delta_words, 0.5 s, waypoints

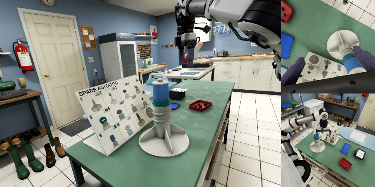R 197 66 641, -1 100 0, 3 0 -100, 110. Base. Camera 403, -3 29 96, 100 9 0

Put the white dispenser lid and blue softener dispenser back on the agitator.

done
